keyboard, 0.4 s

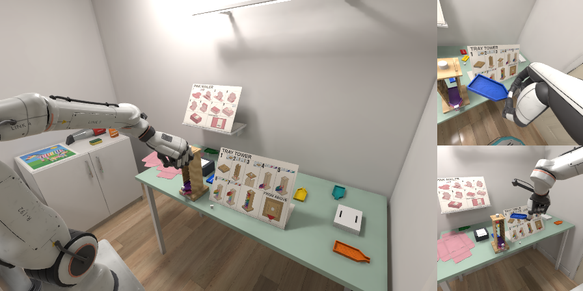R -190 443 754, 0 98 20, 100 -1 3, 3, tips 25 49 154, 26 83 156, 9 64 89, -14 61 80, -31 59 73. Base. Camera 1561, -2 42 91, 100 5 0

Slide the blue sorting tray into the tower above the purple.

> a34 f59 w20 i1 e11 x3
